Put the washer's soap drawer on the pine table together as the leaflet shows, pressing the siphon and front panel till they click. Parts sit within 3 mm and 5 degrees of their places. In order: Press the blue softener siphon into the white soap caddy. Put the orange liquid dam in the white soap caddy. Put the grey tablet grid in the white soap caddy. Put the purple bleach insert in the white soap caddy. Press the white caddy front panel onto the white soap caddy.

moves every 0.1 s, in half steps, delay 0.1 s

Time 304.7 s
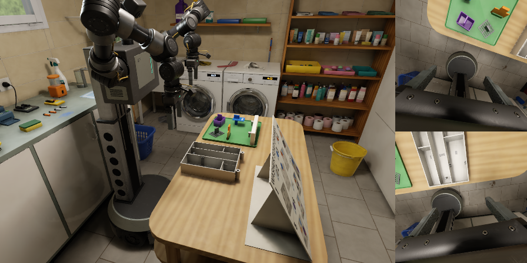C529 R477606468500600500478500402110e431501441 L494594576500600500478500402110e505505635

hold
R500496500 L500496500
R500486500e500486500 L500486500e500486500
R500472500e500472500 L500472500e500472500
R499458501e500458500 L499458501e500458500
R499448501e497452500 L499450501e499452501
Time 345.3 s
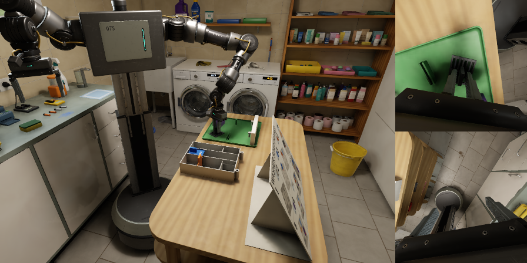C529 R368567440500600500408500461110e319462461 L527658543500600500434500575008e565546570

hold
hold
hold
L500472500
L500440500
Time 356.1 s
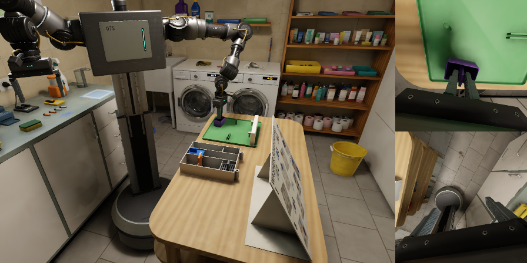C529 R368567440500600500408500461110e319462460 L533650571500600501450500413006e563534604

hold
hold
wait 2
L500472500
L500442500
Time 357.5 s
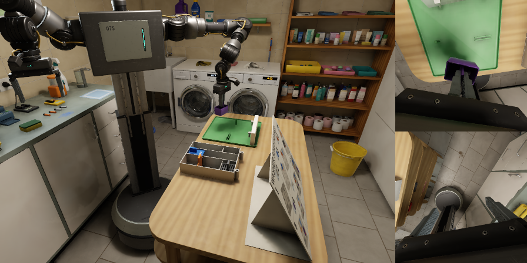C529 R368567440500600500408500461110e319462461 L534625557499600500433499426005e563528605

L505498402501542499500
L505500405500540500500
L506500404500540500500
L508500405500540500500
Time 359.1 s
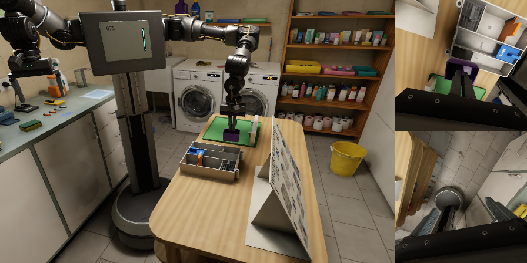C529 R368567440500600500408500461110e319462461 L539627482500600501404500527005e558533533

L501532484499508499500
hold
L500502500
hold
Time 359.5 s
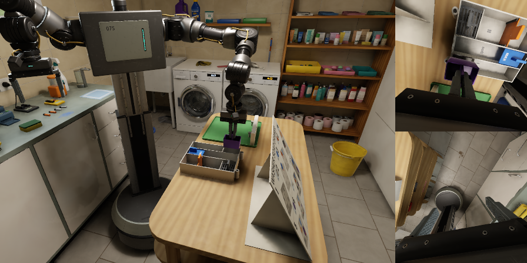C529 R368567440500600500408500461110e319462460 L539631480500600500405500530005e557535531

hold
hold
hold
hold
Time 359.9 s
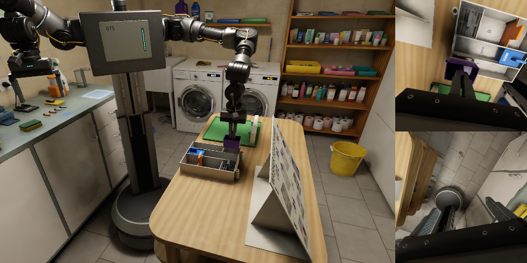C529 R368567440500600500408500461110e319462460 L539631480500600500405500530005e557536531

hold
L499510501
L496522502
L496530502
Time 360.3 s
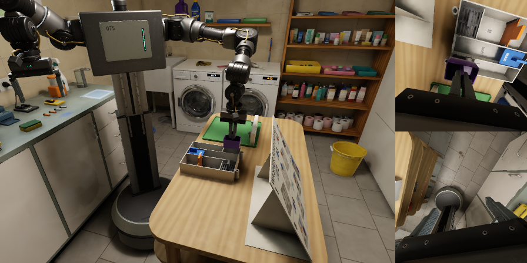C529 R368567440500600500408500461110e319462460 L539632480500600500405500530005e556536531

L496528502
L499522501e496506493
L500518500
L500514500
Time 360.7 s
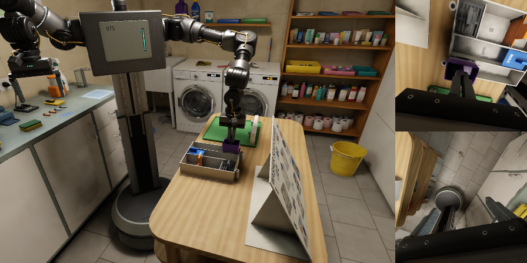C529 R368567440500600500408500461110e319462460 L538638480500600500405500530005e555539530

L500512500501502501500
hold
L500504500
hold
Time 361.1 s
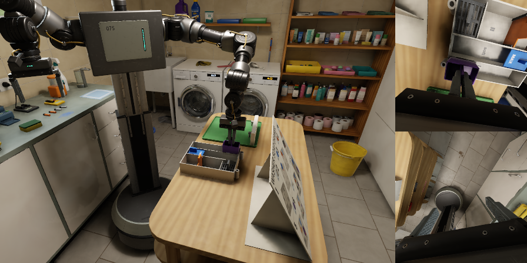C529 R368567440500600500408500461110e319462460 L538639480500600501405500531005e555540530

hold
hold
L501514501
L503530500
L501546501
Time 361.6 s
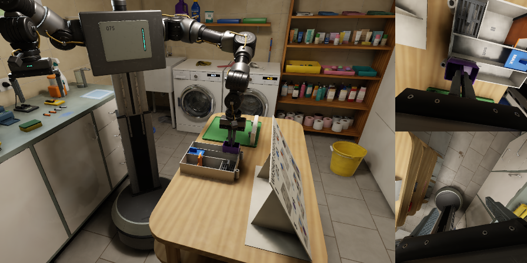C529 R368567440500600500408500461110e319462460 L539642480500600501405499531005e554541529

L500548500
L500540500
L500526500
L500512500
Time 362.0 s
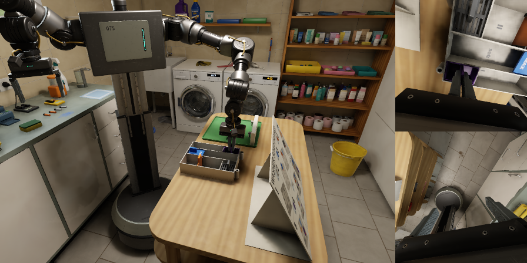C529 R368567440500600500408500461110e319462460 L539650480500600501405499531005e552546528

hold
hold
hold
L500504500500500500517
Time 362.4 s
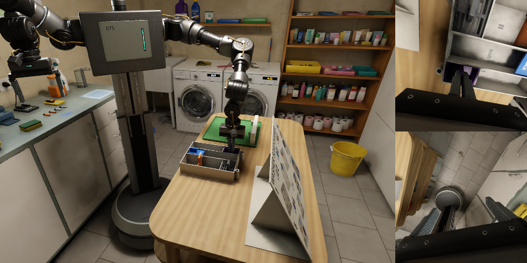C529 R368567440500600500408500461110e319462460 L539650480500600501405500531005e552546528

hold
hold
hold
hold
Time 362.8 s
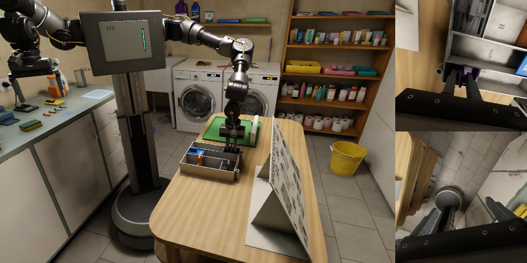C529 R368567440500600500408500461110e319462460 L539651480500600501405500531022e552547528

hold
hold
hold
L500472500
L503444503500500500503
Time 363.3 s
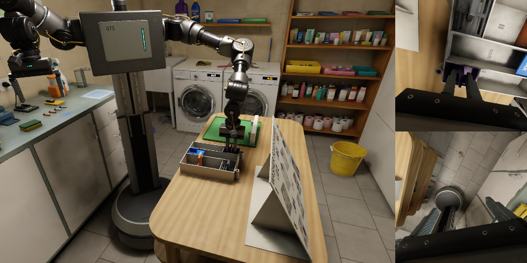C529 R368567440500600500408500461110e319462460 L539650480500600501405500531022e553546528

L513422518
L528426540500500500503
L547450567e541458570
L561478586501498501504
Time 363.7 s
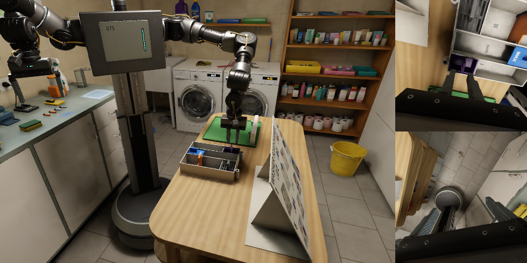C529 R368567440500600500408500461110e319462460 L542637485501600500405501531028e559537537

L569498599
L571502599500498500504
L571502599
L569500599500500500505
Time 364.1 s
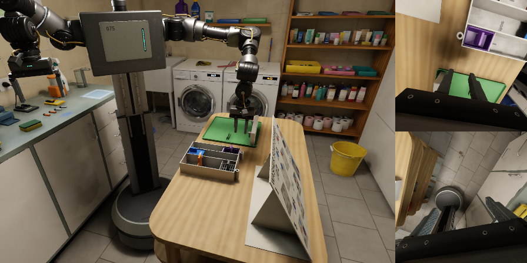C529 R368567440500600500408500461110e319462461 L555636503500600500404500530036e566535556

L569498599
L570500600500500500504
L570500597
L567502595500498500500e500484583
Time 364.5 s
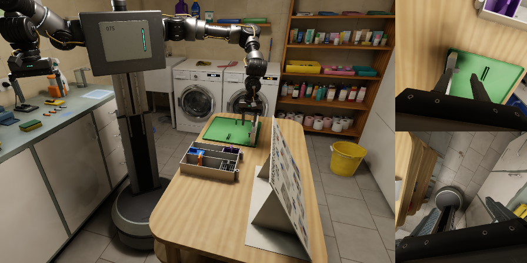C529 R368567440500600500408500461110e319462461 L569636522500600500405500530045e568533575

L554510577e498488557
L538516553
L519514526
hold
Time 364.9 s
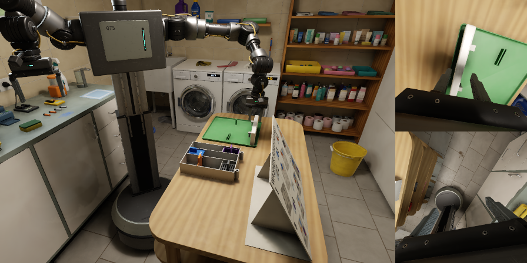C529 R368567440500600500408500461110e320462460 L578637535500600500404500529045e568532583

hold
hold
L500500500
hold
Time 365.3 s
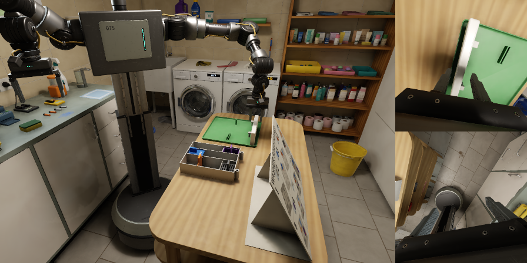C529 R368567440500600500408500461110e320462460 L579638536500600500404500529045e568532583

hold
hold
L499524499500502500500
L499548499500504500500
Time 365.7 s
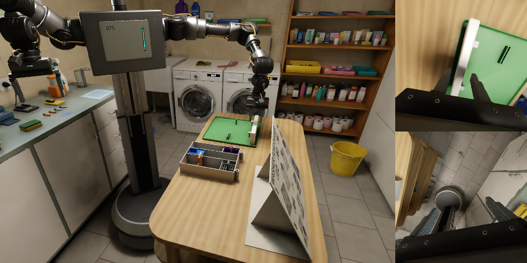C529 R368567440500600500408500461110e320462460 L579639536500600500404500529045e568532583

L500556500500504500500
L501542499
L500522500
hold
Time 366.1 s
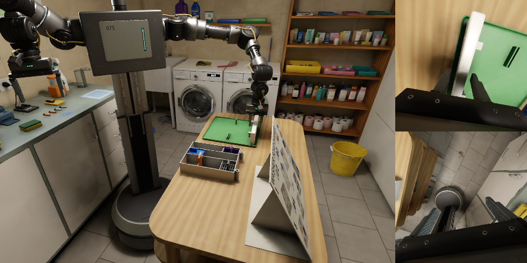C529 R368567440500600500408500461110e320462460 L579648535500600500405500531045e567537579

hold
L500498500500500500460
L500500500500500500460
L501500499500500500460
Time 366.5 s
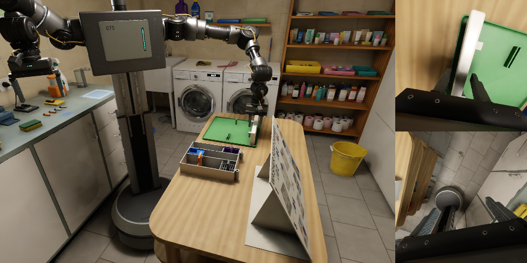C529 R368567440500600500408500461110e320462460 L579648536500600500405500531033e567537579

L500500500500500500466
hold
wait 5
L500474500
L500446500
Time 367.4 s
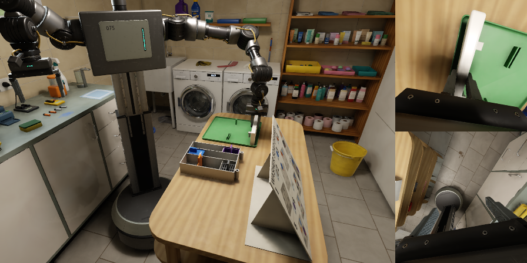C529 R368567440500600500408500461110e320462460 L579648536500600500405500531021e567536580

L500418500
L497410497
L491408480
L485418461
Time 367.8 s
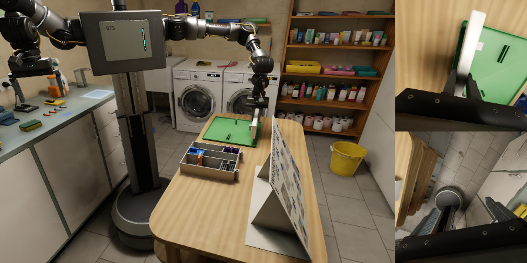C529 R368567440500600500408500461110e320462460 L579633535500600500405500531021e568530585

L476442430
L470470407e505492422
L462490392e502498400
L462496392e496496397
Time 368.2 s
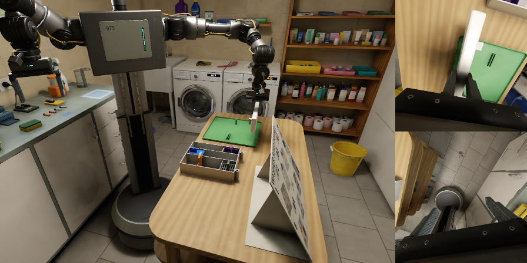C529 R368567440500600500408500461110e319462461 L574623521500600500405500531021e568528573

L461498393
L461498393
L459498395
L461498393
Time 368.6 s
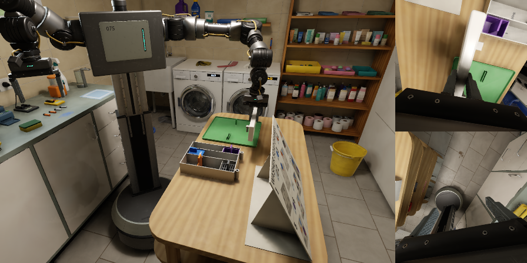C529 R368567440500600500408500461110e319462461 L566623501500600500405500531021e566529553

L461500391
L462500392
L461500393
L461500396499498499500
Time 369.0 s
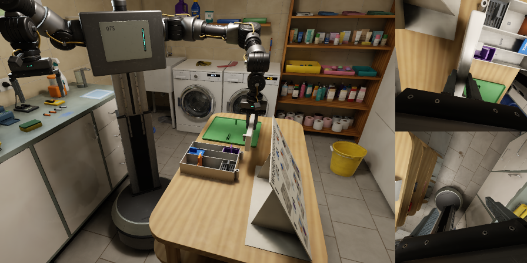C529 R368567440500600500408500461110e319462461 L559623480500600500405500531021e558530533

L462504398
L467514407
L477530434
L486540465
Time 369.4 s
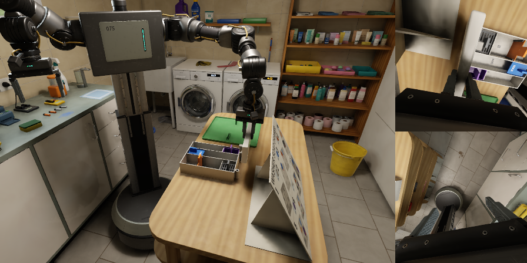C529 R368567440500600500408500461110e319462461 L552625461500600500405500530021e547534516

L496532490
hold
hold
L501498501
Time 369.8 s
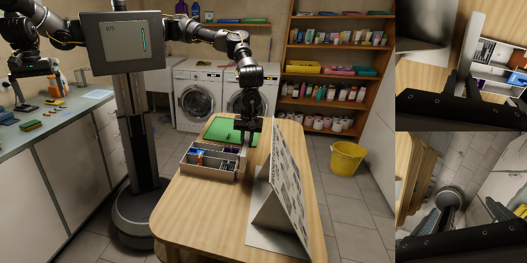C529 R368567440500600500408500461110e319462461 L551630459500600500405500530021e545536514

hold
hold
hold
hold
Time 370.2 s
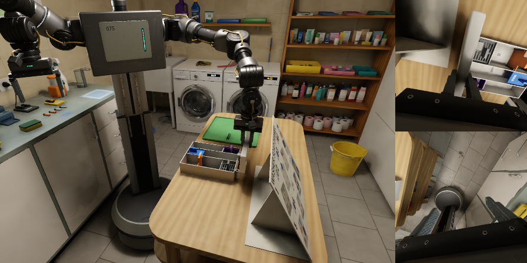C529 R368567440500600500408500461110e319462461 L551630458500600500405500530021e545536514

hold
hold
L500512500501500501500
L500528500
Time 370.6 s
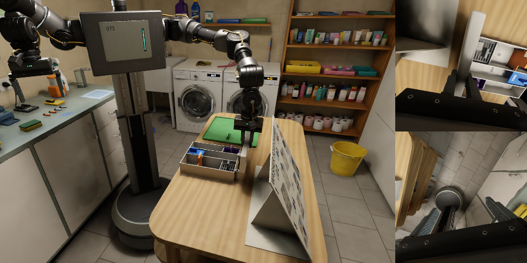C529 R368567440500600500408500461110e319462461 L551630459500600500405500530021e544537514

L500538503
L501538501
L499536501
L496534502e488516489
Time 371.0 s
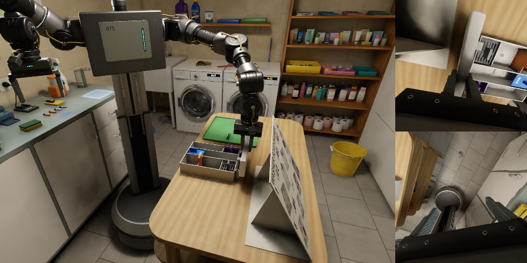C529 R368567440500600500408500461110e319462461 L551637459500600501405499530021e542542512

L497528503500500500500
L497520500
L500516500
L500512500
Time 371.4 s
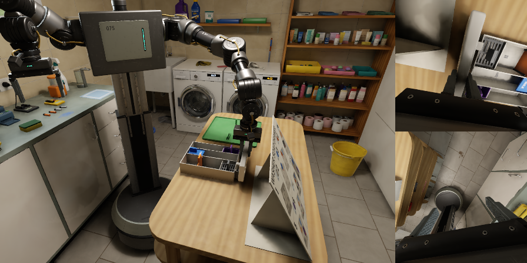C529 R368567440500600500408500461110e319462460 L550643459499600501405499530021e540544511

L501508501
hold
hold
hold
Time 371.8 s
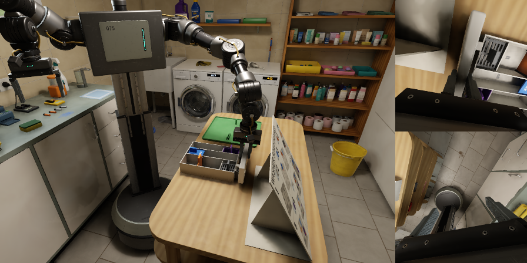C529 R368567440500600500408500461110e319462460 L551644459499600501405499530021e539545511

L499516501
L499530501
L499538501
L500530500
L500528500
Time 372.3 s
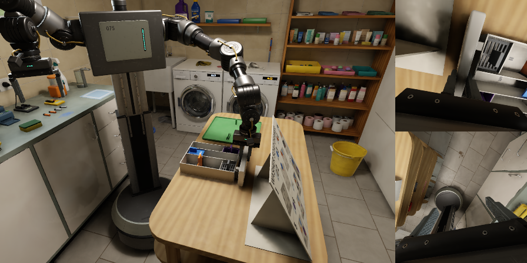C529 R368567440500600500408500461110e319462460 L551649459499600501405499530021e537548510

L500534500
L500536500
L499534501
L499520501
